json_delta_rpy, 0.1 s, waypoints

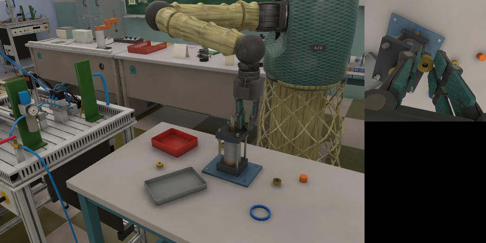R 695 -284 180, 0 0 -100, 25 97 -1, 22. Base. Camera 1600 -281 607, -88 -21 -43, -21 98 -5

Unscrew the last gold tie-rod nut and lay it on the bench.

{"arm": {"position": {"x": 0.1, "y": 0.8, "z": -0.5}, "rotation": {"roll": 0.5, "pitch": 0.1, "yaw": 47.3}, "grip": 0.08}, "base": {"forward": -0.4, "left": 0.0, "turn_left": 0.0}}
